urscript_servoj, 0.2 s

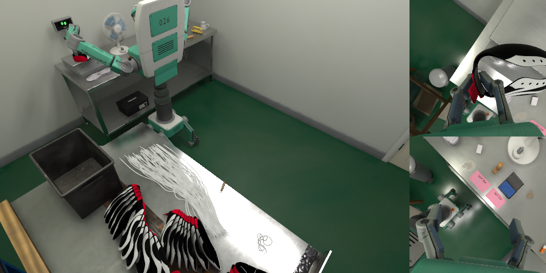R joints 155 44 66 128 -54 -70 42, 343 -170 374, 29 18 -94, 53 -85 0, 116. L joints 134 36 46 82 -69 -79 78, 605 383 294, 18 20 -96, 72 -69 -1, 9. Torso joints 231. Base. Camera -1513 1154 1284, 45 -53 -72, -76 -65 0
servoj([2.7084, 0.7752, 1.1518, 2.2369, -0.9388, -1.2242, 0.7389]) # right
rq_move(0) # right
servoj([2.3366, 0.6201, 0.7944, 1.4235, -1.2067, -1.3857, 1.3627]) # left
rq_move(235) # left
set_torso([0.231])
set_base([0.000, 0.000, 0.0000])

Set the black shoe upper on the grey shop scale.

servoj([2.7087, 0.7765, 1.1528, 2.2356, -0.9366, -1.2256, 0.7372]) # right
servoj([2.2087, 0.5106, 0.8532, 1.1773, -1.1890, -1.3789, 1.2608]) # left
rq_move(255) # left
